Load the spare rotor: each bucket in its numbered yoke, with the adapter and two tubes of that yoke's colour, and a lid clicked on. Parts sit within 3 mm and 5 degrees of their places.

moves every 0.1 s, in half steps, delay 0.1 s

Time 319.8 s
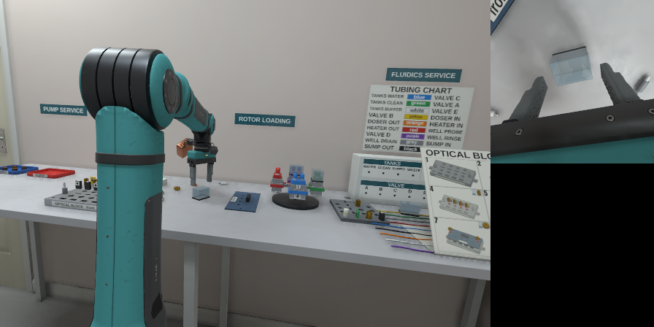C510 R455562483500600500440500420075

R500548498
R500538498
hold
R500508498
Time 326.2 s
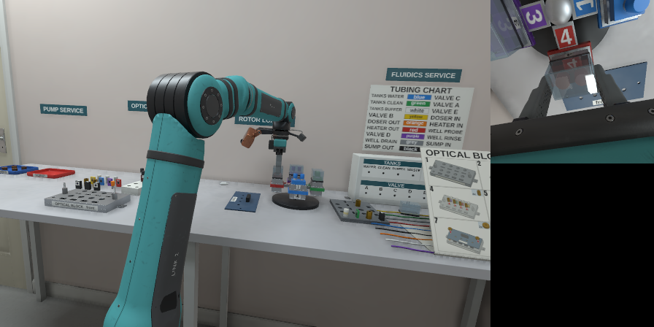C510 R531546489500600500485500401057

R498492498
R498480498
R498476498
hold
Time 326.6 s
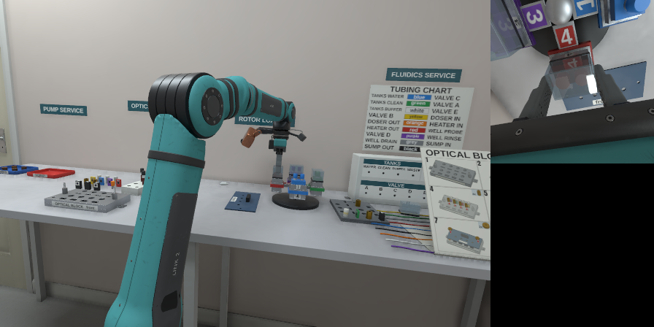C510 R531545489500600499485499401057

hold
R497492496
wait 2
R497504496
R497514496
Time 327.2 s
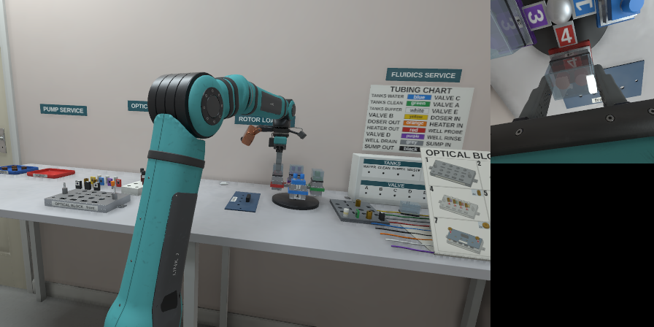C510 R531544489500600500485500401057

R498514498
R498508498
hold
hold
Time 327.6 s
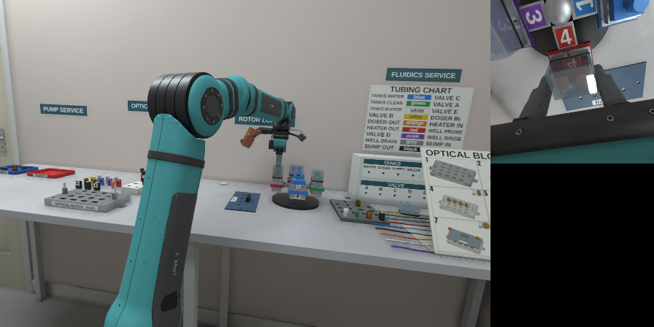C510 R531546489500600500485500401057

R498498498500500500514
hold
hold
hold
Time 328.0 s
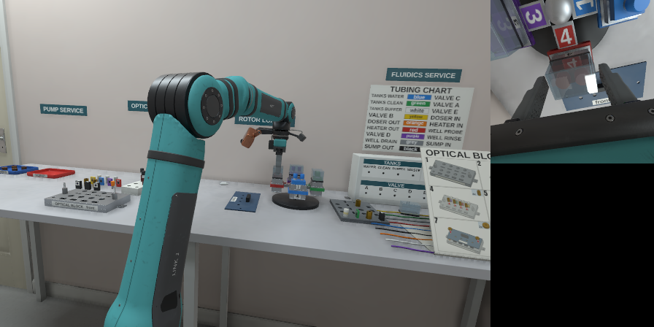C510 R531546489500600500485499401071

R497482496
R498460498
R509434494500508500500
R529420491500522500500
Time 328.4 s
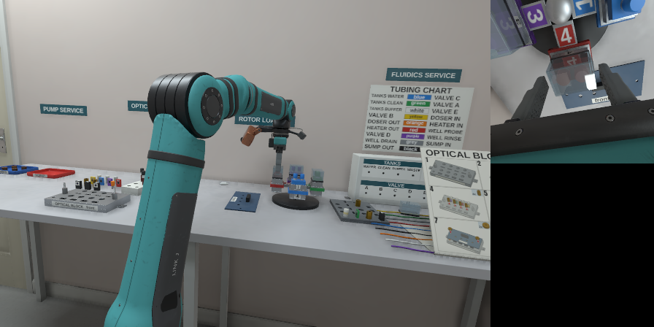C510 R531543489500600499484499401071

R565424486500542500500
R604440479500564500500
R634462475500582500500
R647478471500596500500
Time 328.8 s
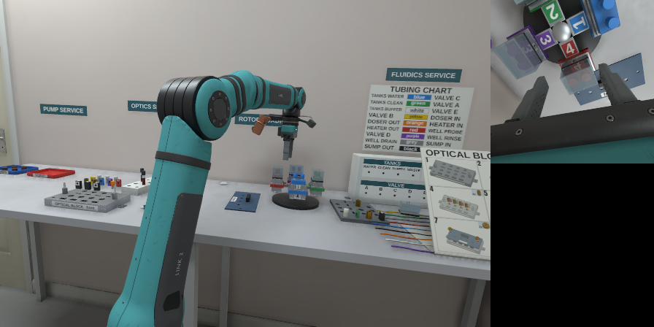C510 R542532487499600500461499408071

R647490469500602498500
R641496470500604498500
R633502473500604498500
R627504474500606498500
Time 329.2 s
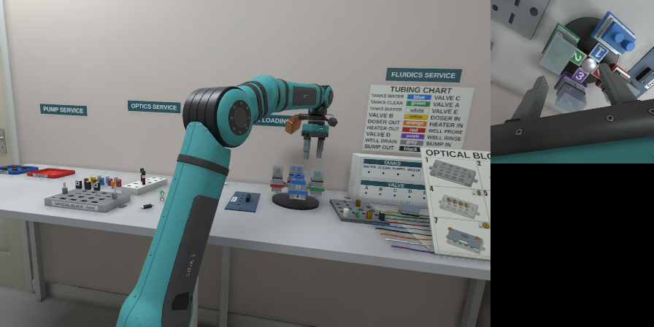C510 R563530483499600500422499438071

R624508474500606498500
R621512473500606498500
R620514475500604498500
R618518475500604498500
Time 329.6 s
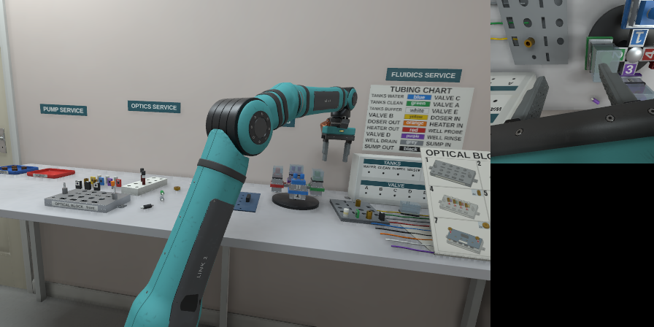C510 R586532479499600500400499500071

R616518476500604498500
R616522476500604498500
R616524476500604498500
R618528475498604498500
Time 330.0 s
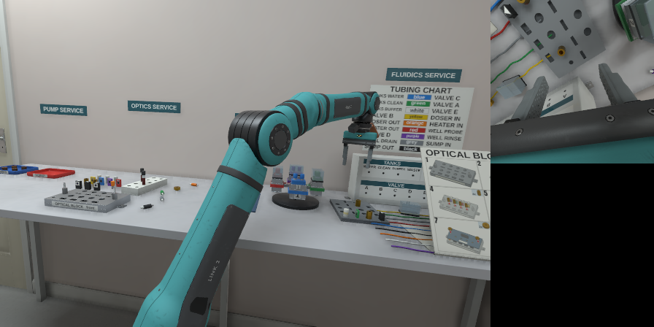C510 R606535475499600501417499556071

R620532475498606498500
R624536474498606498500
R629542473500606498500
R635548472500604500500
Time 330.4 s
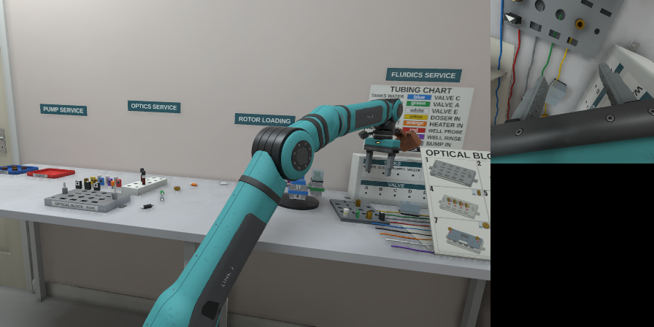C510 R626541471500600500463500593071

R635558472500598500500
R629568473500590500500
R606572477498574500500
R572570482498556498500
